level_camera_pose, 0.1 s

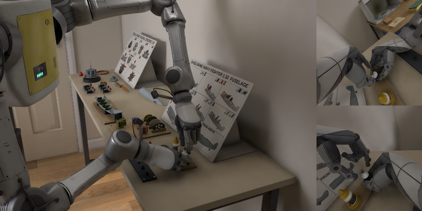R 78 568 946, 58 50 64, 74 0 -67, 9, tips 16 32 134, 17 66 135, 7 48 68, -11 46 60. L 83 526 950, 1 100 0, -34 0 94, 22, tips 14 -24 134, 17 -77 135, 7 -47 79, -11 -43 71. Base. Camera 597, -1 37 93, 100 2 0
R520642487558550564574500433009t500500500i500500500m500500500r500500500 L521631488501600500466500594022t500500500i500500500m500500500r500500500 B500500500

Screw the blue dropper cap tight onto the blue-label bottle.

R520642487558550564574500432000t500522493i503480493r500499501 L521628488501600500466500594021r500500499
